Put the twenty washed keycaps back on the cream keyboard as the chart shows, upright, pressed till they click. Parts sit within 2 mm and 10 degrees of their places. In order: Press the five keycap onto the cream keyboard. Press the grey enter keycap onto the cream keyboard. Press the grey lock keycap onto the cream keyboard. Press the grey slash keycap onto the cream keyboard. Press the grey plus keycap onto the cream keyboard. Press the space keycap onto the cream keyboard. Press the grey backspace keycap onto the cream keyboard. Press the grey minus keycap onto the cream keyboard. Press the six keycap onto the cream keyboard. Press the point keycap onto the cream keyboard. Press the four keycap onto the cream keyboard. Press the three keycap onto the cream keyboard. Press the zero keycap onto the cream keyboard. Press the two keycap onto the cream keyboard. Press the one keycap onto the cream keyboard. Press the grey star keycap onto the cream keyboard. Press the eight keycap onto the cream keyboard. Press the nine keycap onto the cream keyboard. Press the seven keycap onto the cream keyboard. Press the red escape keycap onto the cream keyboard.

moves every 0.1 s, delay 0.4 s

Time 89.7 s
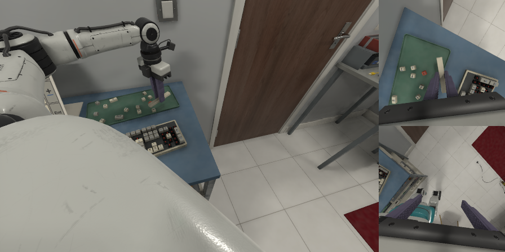C548 R580517246500600500575500434128e595473176 L470601376500600502570502428017e407532330 E541549

L505501454498520500500
L504500467498515500500
L502500478499510500500
L501500489499505500500
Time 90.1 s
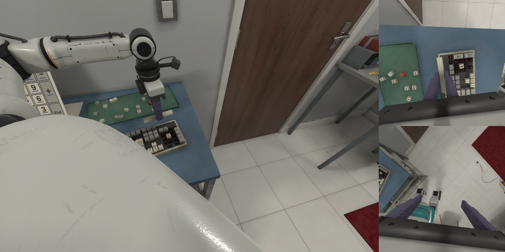C548 R580517246500600500575500434128e595473176 L472601350500600502534501406017e400532324 E541549

hold
hold
L500501500
B499500501
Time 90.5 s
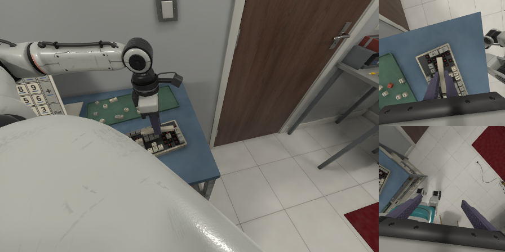C548 R580517246500600500575500434128e595473176 L473601337500600500515500401017e399532323 E541549

B494500510
B484500526
B473499543
R497499499 L497499499 B465498555
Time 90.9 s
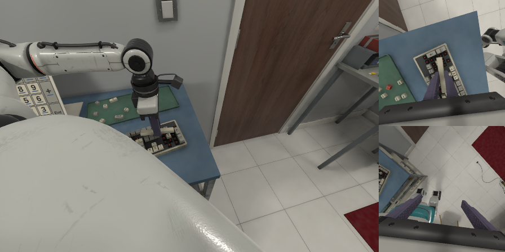C548 R580517246500600500575500434128e595473176 L473601336500600500514500401017e399532323 E541549

B462498561
R500500500 B464498559
B469498551
B478499537
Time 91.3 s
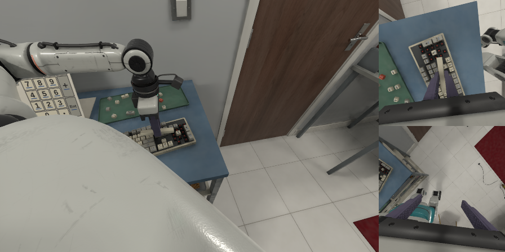C549 R580517246500600500575500434128e594473177 L473601336500600500514500401017e395532319 E541549

B489500519
R502501501 L502500501
R502501501 L503501501
hold
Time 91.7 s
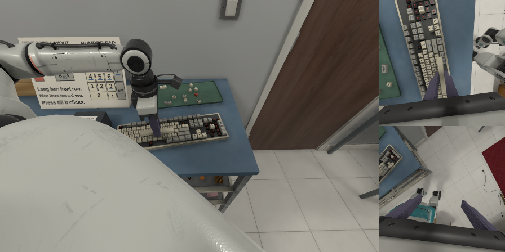C548 R580517246500600500575500434128e595473177 L473601336501600500514500401017e397532321 E541549

hold
hold
hold
L500501500
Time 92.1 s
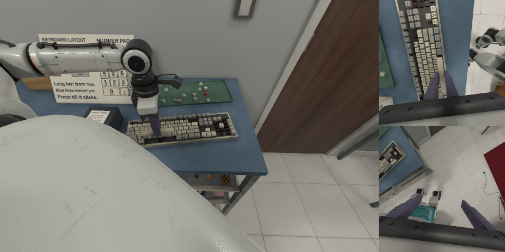C549 R580517246500600500575500434128e594473176 L473601336500600500514500401017e399532323 E541549

L501506500
L502511501500501501500
L502513501
L501513500
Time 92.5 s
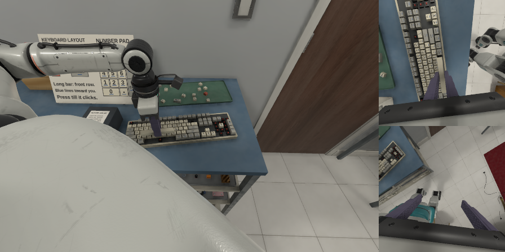C548 R580517246500600500575500434128e595473176 L473601336500600500514500401017e399532323 E541549

L500511499
L500509500
L500506501
L500503500500500500510
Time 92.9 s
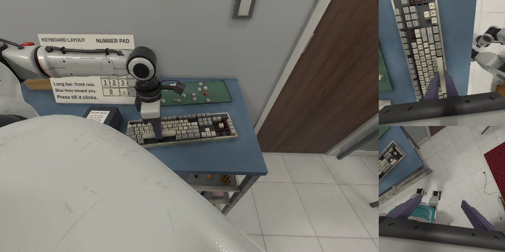C549 R580517246500600500575500434128e594473176 L474607336499600500513500401017e400532325 E541549

L500501500500500500505
hold
hold
hold
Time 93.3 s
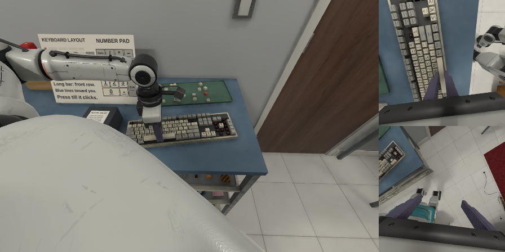C548 R580517246500600500575500434128e595473176 L474609336500600500513500401017e401533325 E541549

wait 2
L499498500
L498497500500500500484
hold
L500499500
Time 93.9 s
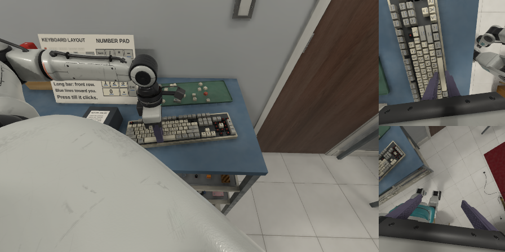C548 R580517246500600500575500434128e595473176 L474609336500600500513500401022e401533325 E541549

hold
L500501500
L500505500
L500509500
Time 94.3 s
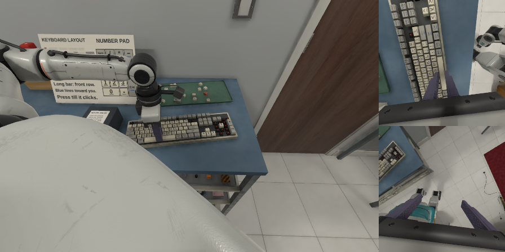C548 R580517246500600500575500434128e595473176 L474608336500600500513500401003e400533324 E541549

L500508500
hold
hold
L500494500
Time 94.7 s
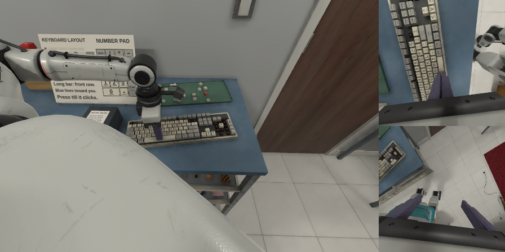C548 R580517246500600501575500434128e595473176 L474609337500600500513500401003e400533325 E541549

L500482502500500500520
L502479511500501500500
L504484522500503500500
L507491536500505500500
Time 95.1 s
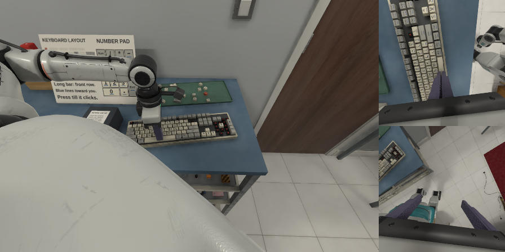C548 R580517246500600500575500434128e595473176 L474608336500600500513500401003e400533324 E541549

L509495546500506500500
L510498552500506500500
L510500555501506500500
L511500556501506500500e527501518
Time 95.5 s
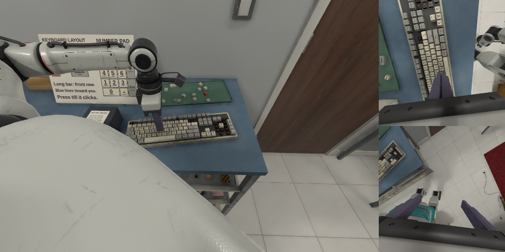C548 R580517246500600500575500434128e595473176 L475601346500600500509500400019e403532327 E541549

L511501556501506500500e531500518
L511503556501507500500e532501516
L510506554502507500500
L508511547502505500500
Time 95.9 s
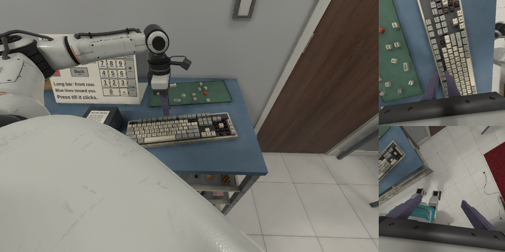C548 R580517246500600500575500434128e595473176 L480601369500600499500499400023e414534335 E541549

L507516537502504500500
L505517524502504500500
L502515513
L500509506501501500500
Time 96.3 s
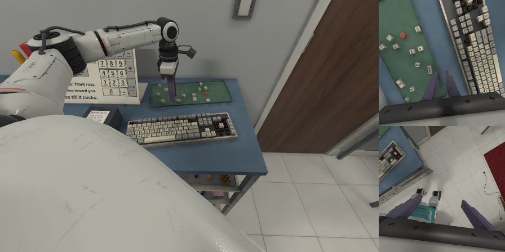C548 R580517246500600501575500434128e595473176 L484604392500600498491498400023e429535342 E541549

hold
L500501500
hold
hold
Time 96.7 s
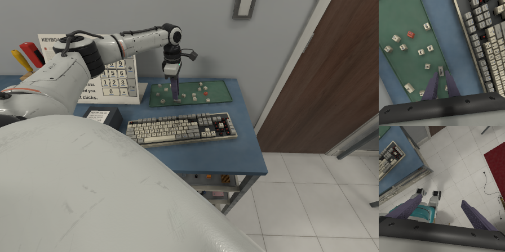C548 R580517246500600500575500434128e595473176 L485609399500600499487499401023e436537343 E541549

hold
L501504500
L502509501501500500500
L502511501
L501511500
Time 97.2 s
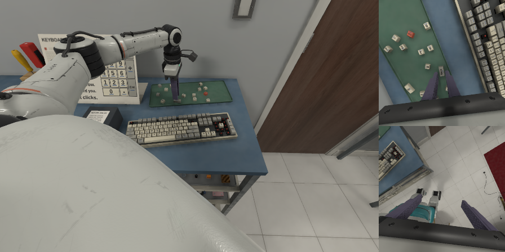C548 R580517246500600500575500434128e595473176 L485610399500600500487500401023e435537343 E541549

L500509500
L500508500
L500506500
L500503500500500500486
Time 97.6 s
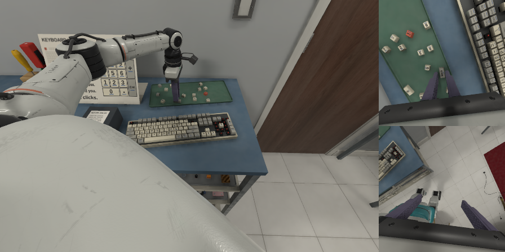C548 R580517246500600500575500434128e595473176 L486613399500600500487500401023e436539343 E541549

hold
hold
hold
hold
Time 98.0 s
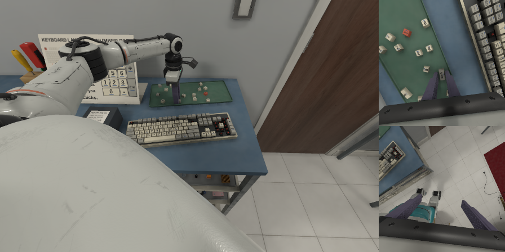C548 R580517246500600500575500434128e595473176 L486617399500600500487500401023e436540343 E541549

hold
L500498500
L500489500
L501480499
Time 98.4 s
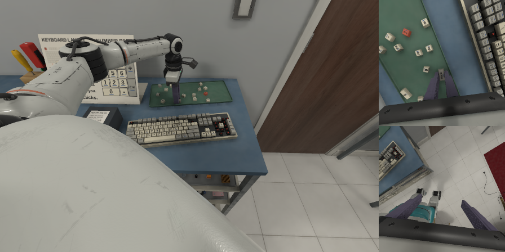C548 R580517246500600500575500434128e595473176 L486617399500600500487500401017e436540343 E541549

L503474492500498500500
L508473483500495500500
L515477469499493500500e490490498
L520483456499491501500e489491497
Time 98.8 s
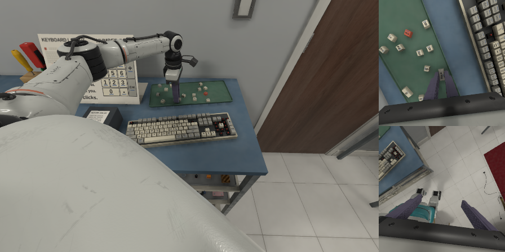C549 R580517246500600500575500434128e595473176 L486612399500600501487501401017e435539343 E541549

L524490447499490501500e492494498
L526497444499490500500e497500499
L524503449498491500500e501504500
L520506457498493499500e504504501
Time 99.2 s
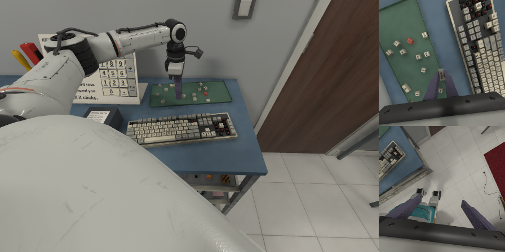C548 R580517246500600500575500434128e595473176 L492602386500600501497501400017e431535342 E541549

L514509470499495500500e503502501
L508510482499497500500
L504506491
L501503497
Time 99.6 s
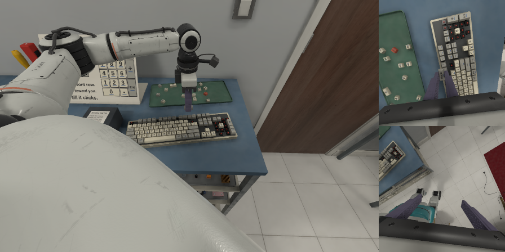C548 R580517246500600500575500434128e595473176 L502602365500600501510501401017e430535342 E541549

L500501500500499500500
hold
L500500500500500500500
hold
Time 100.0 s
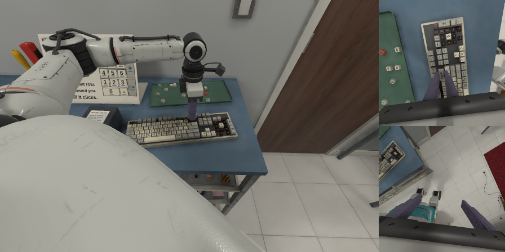C548 R580517246500600500575500434128e595473176 L504605360500600500513500401017e431535342 E541549

L500504500
L501508499
L501509499
L500508500
L500505501500500499500
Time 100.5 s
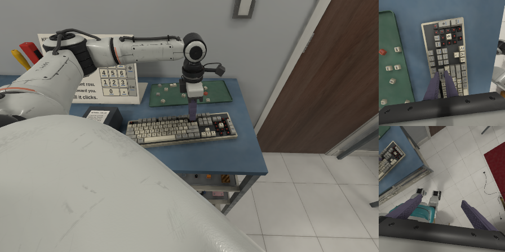C548 R580517246500600500575500434128e595473176 L504605360500600500514500401017e431536342 E541549

L500503501500500499510
L500501500500500500505
hold
L500500500
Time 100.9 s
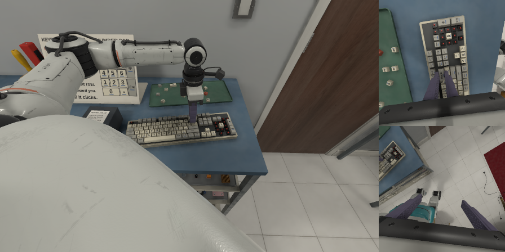C548 R580517246500600500575500434128e594473176 L504609359500600500514500401017e431537342 E541549

hold
L501498501
L502497501500500500484
hold
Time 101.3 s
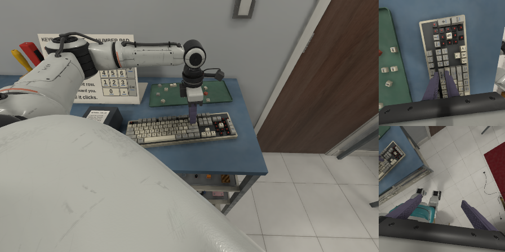C548 R580517246500600500575500434128e594473176 L504609360500600500514500401022e431537342 E541549

L500499500
hold
L500501500
L500505500
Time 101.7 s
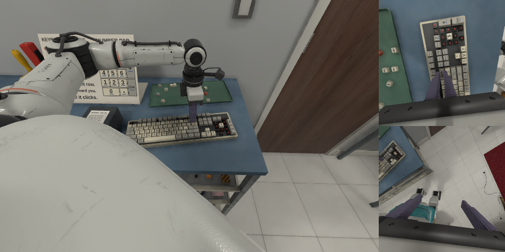C548 R580517246500600500575500434128e594473176 L505608360500600500514500401003e432537342 E541549

L500509500
L500507500
hold
L500507500
hold
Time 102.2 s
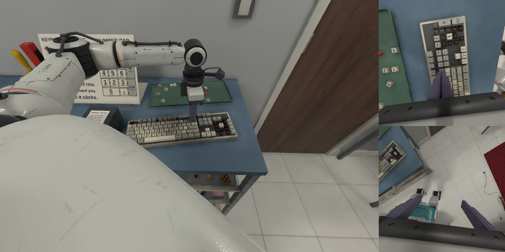C548 R580517246500600500575500434128e595473176 L505609360500600500514500401003e432537342 E541549

L500505500
L500494500
L499482502500501500522
L492478510500502501500
L484483519500503502500
L474491530500503503500
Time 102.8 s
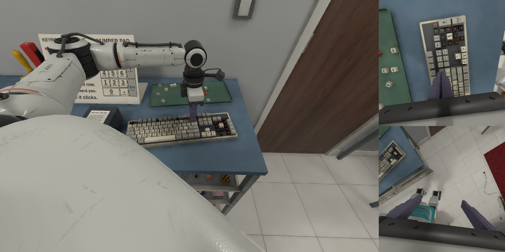C548 R580517246500600500575500434128e595473176 L505609360500600500514500401003e432537343 E541549

L467495538500504505500
L463498543500505506500
L462500545500506506500e499494500
L460500546500506506500
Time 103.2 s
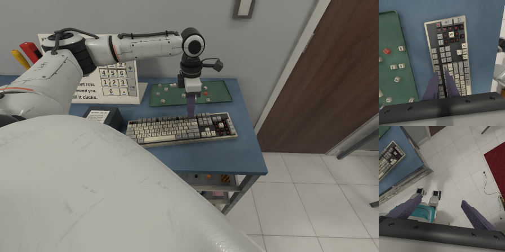C548 R580517246500600500575500434128e594473176 L500601366498600500510500401025e430535342 E541549

L460500547501506506500
L461502547501506506500
L462505545501505506500
L467510539501505505500
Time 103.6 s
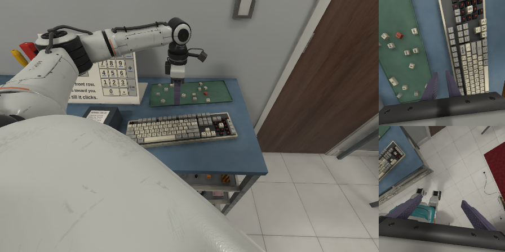C548 R580517246500600500575500434128e594473176 L483601385490599499502499400025e429533342 E541549

L473515532502504505500
L483517521502503504500
L492515511502503502500
L497509505
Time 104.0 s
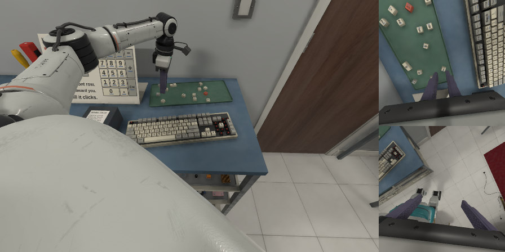C548 R580517246500600501575500434128e594473176 L466602404482598500494499400025e436534343 E541549

L499503502501500501500
hold
hold
hold
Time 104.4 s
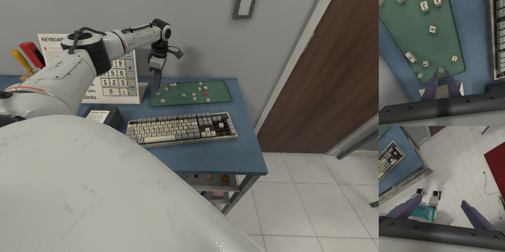C549 R580517246500600500575500434128e594473176 L459608412478598502490499401025e440536344 E541549

hold
L500509501
L501518501
L501517500
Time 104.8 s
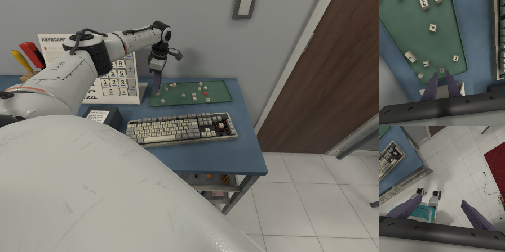C548 R580517246500600500575500434128e594473176 L459609412477597502490500400025e440536344 E541549

L500510500
L500505500
L500503500500500500484
hold
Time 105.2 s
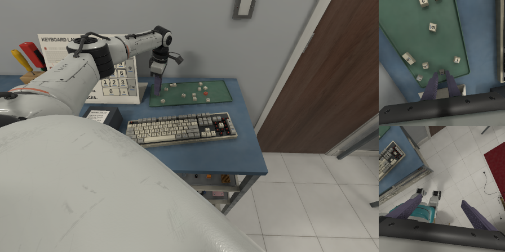C549 R580517246500600500575500434128e594473176 L460614412477597502490500400025e441539344 E541549

hold
hold
L500498500
L500489500
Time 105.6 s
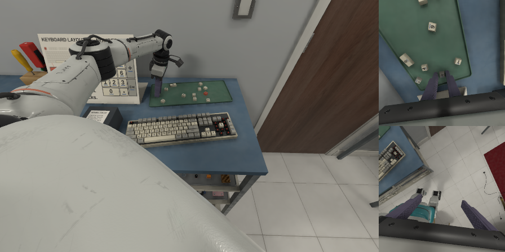C548 R580517246500600500575500434128e594473176 L459616412477597502490500400017e442540344 E541549

L501479500500499500500e496488499
L507475496500493500500e501487500
L516475491500485500500e508489501
L530479483500478500500
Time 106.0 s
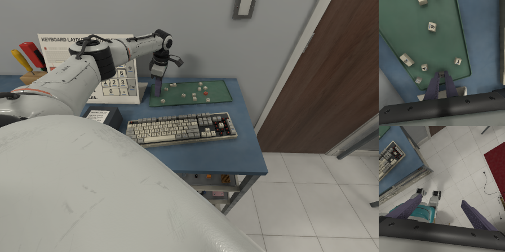C549 R580517246500600500575500434128e594473176 L460614412477597502490500400017e441539344 E541549

L540484476499473500500
L548490472499471500500
L551496470500469500500
L553500469500468500500
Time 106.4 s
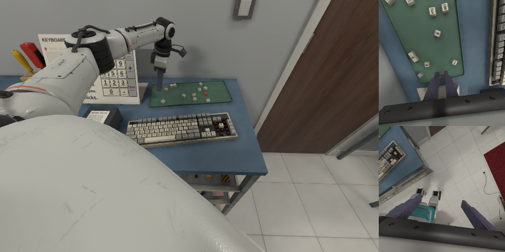C548 R580517246500600500575500434128e595473176 L467604408478597498511501401017e444534345 E541549

L553501469499468500500e526501499
L552500469499468499500
L552499469500468499500
L553500469500468499500
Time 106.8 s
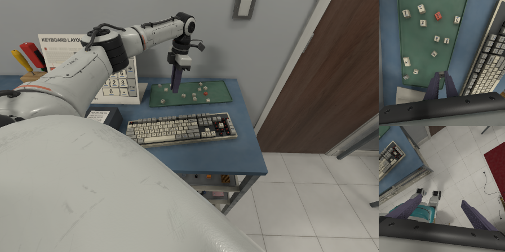C548 R580517246500600500575500434128e595473176 L489601396481597489554501416017e454535345 E541549

L553501469500468500500
L553500470499468500500
L551500471499469499500e518502495
L545503474500472499500e514501496
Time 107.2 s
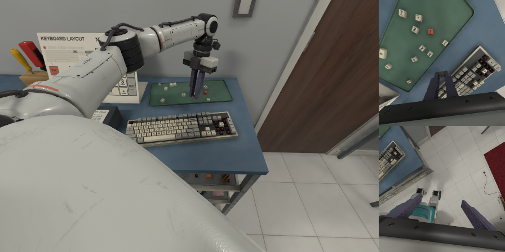C548 R580516246500600500575500434128e594473176 L512600382489598481587500451017e464535345 E541549

L538505478500477499500
L527508484500483500500
L516508491500488500500
L507505496
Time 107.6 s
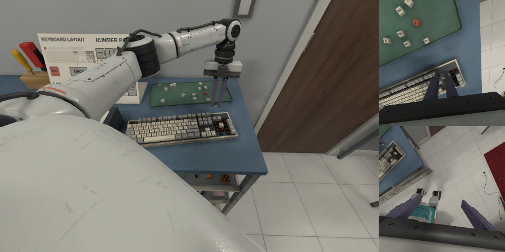C548 R580517246500600500575500434128e595473176 L534601369498597477600500495017e473537343 E541549

hold
hold
hold
L500508500
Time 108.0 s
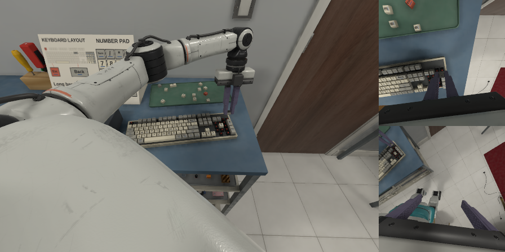C548 R580517246500600500575500434128e595473176 L542604365503597477599501513017e476539342 E541549

L499515500500500499500
L499514500
L500509500
L500505500
L500503500500500500510
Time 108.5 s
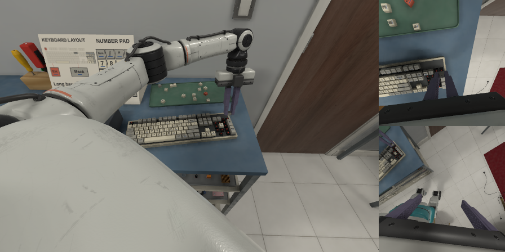C548 R580517246500600500575500434128e595473176 L543607364503597477599500513017e476541342 E541549

L500502500500500500506
hold
hold
L500499500
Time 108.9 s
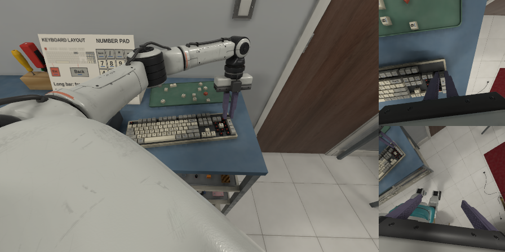C548 R580517246500600500575500434128e595473176 L542610364504597477599499513017e475543342 E541549

L500494500
L500490499
L501493497
L501498495
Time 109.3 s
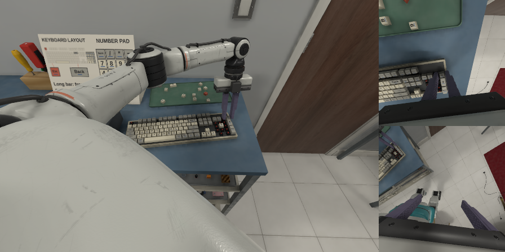C548 R580517246500600500575500434128e595473176 L542611364504597477599499513023e475543342 E541549

L500500496
hold
hold
L500500500500500500483
